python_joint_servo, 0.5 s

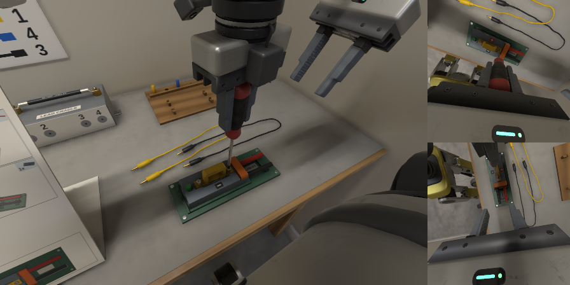R joints 134 95 -98 120 -50 105 133, 269 -319 222, 3 47 -88, 100 -6 0, 44. L joints 112 -19 -81 75 -71 96 -76, 285 -181 191, 1 0 -100, 12 -99 0, 29. Torso joints 341. Base. Head -30 47. Camera 109 -40 373, 59 -34 -73, -50 -86 0
right.servo_j([2.341, 1.664, -1.711, 2.101, -0.866, 1.829, 2.328])
right.gripper.move(0.044)
left.servo_j([1.955, -0.339, -1.410, 1.316, -1.232, 1.683, -1.318])
left.gripper.move(0.029)
torso.move(0.341)
base.move(0.000, 0.000, 0.000)
head.move(-0.528, 0.822)

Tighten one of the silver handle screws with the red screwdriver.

right.servo_j([2.338, 1.668, -1.715, 2.104, -0.871, 1.825, 2.324])
left.servo_j([1.931, -0.343, -1.408, 1.314, -1.248, 1.693, -2.338])
left.gripper.move(0.000)
torso.move(0.342)
head.move(-0.528, 0.821)
